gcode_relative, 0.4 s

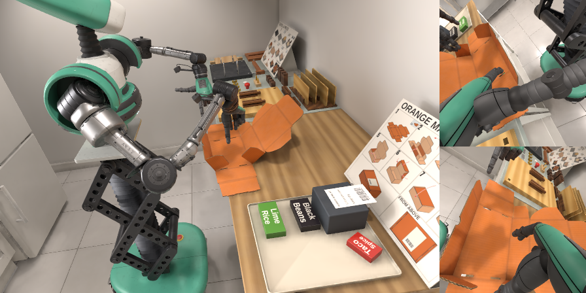R 429 -60 1012, -3 -10 -99, 26 96 -11, 96, tips 15 -12 123, 24 106 124, 6 107 125, -10 40 66, -21 39 59. L 329 272 984, -2 23 -97, -7 97 24, 71, tips 122 -1 31, 26 -143 97, 5 -31 74, -8 -27 71, -24 -28 66. Base. Camera 375 -978 1549, 1 84 -54, 99 -8 -12

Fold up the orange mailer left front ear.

T1 M100 (thumb) 0.1 2.2 0.1
T1 M100 (middle) 0.0 -1.1 0.0
T2 G91 G1 X0.0 Y0.0 Z0.0 A0.0 B0.0 C0.0 S73.4
T2 M100 (middle) 0.0 -4.1 -5.3
T2 M100 (ring) -0.4 -3.6 -5.1
T2 M100 (little) -0.2 -1.8 -4.0
